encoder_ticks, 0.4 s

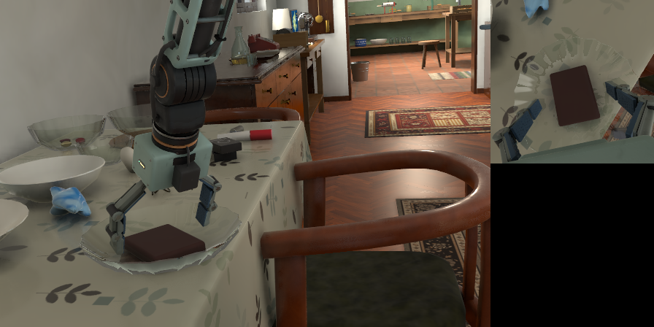R joints 36 66 -28 89 -134 -10 -1, 337 -563 32, 2 -44 -90, -100 -5 0, 138. Torso joints 427. Camera 677 247 361, -51 -82 -25, -83 55 -9
2459,2797,1735,3066,523,1933,2036,138,427

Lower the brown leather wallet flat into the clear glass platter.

2428,2737,1696,3106,508,1897,2045,138,427
